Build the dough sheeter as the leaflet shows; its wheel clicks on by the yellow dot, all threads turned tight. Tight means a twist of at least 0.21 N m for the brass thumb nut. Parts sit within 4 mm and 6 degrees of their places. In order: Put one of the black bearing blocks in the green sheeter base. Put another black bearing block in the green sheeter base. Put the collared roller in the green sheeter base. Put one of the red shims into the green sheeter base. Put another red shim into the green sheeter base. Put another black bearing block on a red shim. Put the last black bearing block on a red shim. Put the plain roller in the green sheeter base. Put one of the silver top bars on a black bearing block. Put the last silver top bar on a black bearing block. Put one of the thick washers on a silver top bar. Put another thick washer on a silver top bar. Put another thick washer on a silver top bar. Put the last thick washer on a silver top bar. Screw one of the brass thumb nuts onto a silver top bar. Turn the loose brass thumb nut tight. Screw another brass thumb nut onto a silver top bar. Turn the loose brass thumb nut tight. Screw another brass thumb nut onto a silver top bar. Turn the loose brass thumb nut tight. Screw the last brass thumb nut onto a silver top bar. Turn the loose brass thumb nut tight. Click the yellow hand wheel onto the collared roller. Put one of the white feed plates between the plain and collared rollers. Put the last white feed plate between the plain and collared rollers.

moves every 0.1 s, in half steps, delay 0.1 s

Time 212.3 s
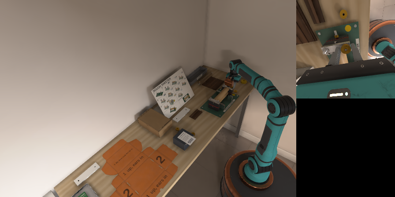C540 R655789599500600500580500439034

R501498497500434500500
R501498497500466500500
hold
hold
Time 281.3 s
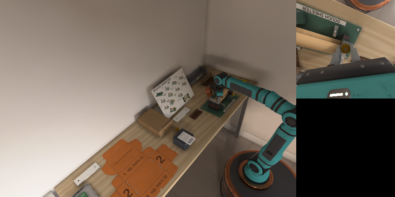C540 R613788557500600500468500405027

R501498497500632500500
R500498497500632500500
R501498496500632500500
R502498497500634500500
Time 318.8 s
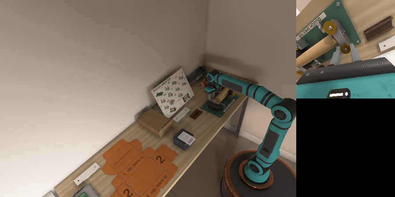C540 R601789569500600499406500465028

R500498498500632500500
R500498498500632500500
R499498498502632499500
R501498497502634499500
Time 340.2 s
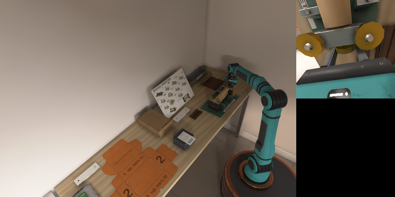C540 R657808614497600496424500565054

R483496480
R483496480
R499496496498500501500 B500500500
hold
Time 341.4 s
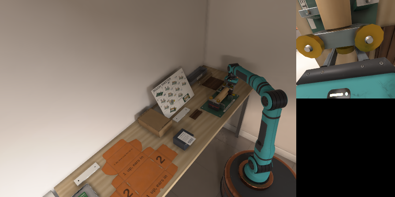C540 R657808614497600497424500565054

hold
hold
hold
R500496497
R498496494500500500510
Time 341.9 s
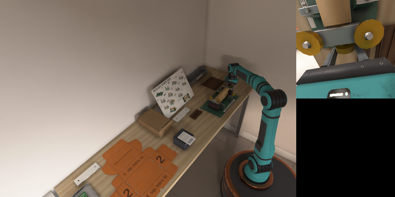C540 R658808614496600496424500565054

R498496494500500500508
hold
hold
R502494499
R502476499
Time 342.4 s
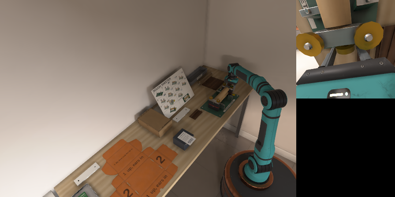C540 R657808614497600495424500565062

R503452500
R504416502
R504386502
R496368498
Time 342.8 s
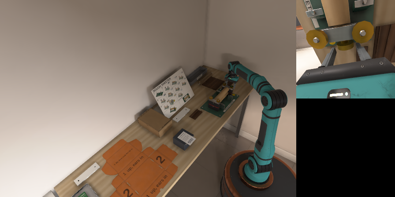C540 R658801614496600495424500565062

R482368492500502500505
R451394476
R419428462
R393472447502502499500
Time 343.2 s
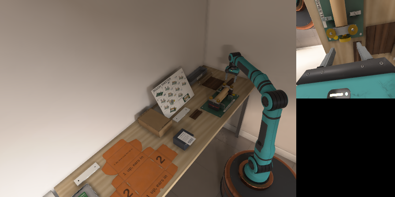C540 R655779614497600496425500566067

R381502440
R375520437
R375528437500502500500
R375530437
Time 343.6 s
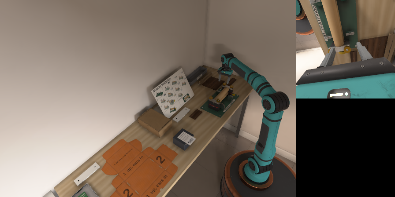C540 R635777604498600497425500566067

R373532436501502501500
R373530434501502501500
R373532434503502500500
R374532436501502499500
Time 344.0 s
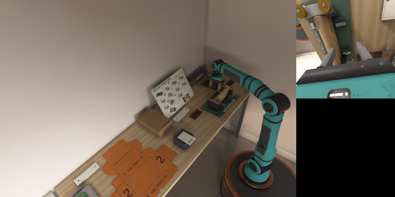C540 R613783594498600497426500567067

R374532436501504499500
R372532438
R372532436
R373532436501502501500
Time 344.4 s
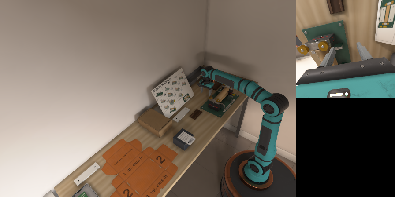C540 R590788583500600499427501569067

R373532436
R373532436501502501500
R374532438500502500500
R374534438
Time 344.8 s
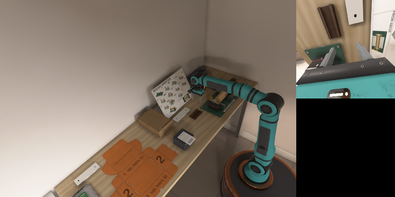C540 R568794572500600500428500569067

R375534437500502500500
R379544439
R390554445501502501500
R421560460
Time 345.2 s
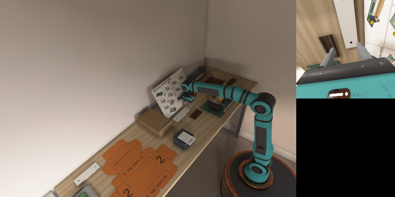C540 R546800561500600500429500570067

R453554476
R482536487
hold
hold
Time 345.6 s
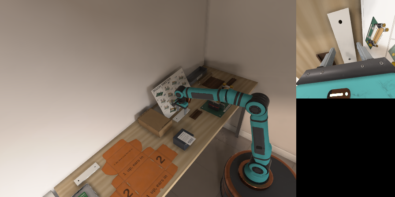C540 R535810556500600500429500571067

hold
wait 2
R501498501
hold
hold
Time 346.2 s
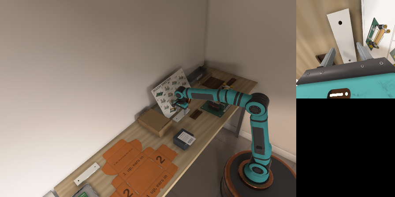C540 R535811556500600500429500571067

hold
R500510500
R501520501
R501530501
R500530500
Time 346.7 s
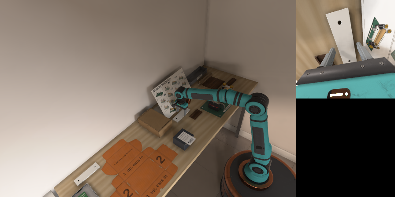C540 R535813557500600500429500571067

R501520499
hold
R501500499
hold
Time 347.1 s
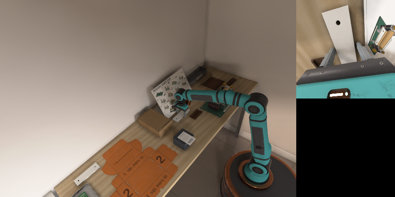C540 R535817557500600500429500571067

R501498499500500500481
hold
hold
hold
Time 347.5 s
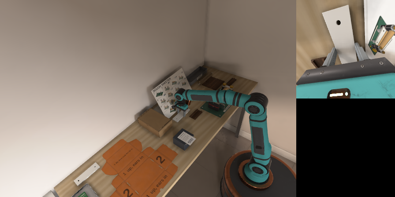C540 R535817557500600500429500571055

hold
R500496497500500500492
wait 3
R503478500
R508456503
R532430516499500499500
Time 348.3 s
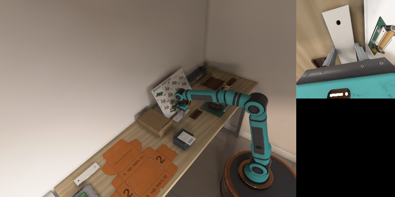C540 R535816557500600500429500571055

R559418531
R588418545496500496500
R605428554494500494500
R613438560493500493500
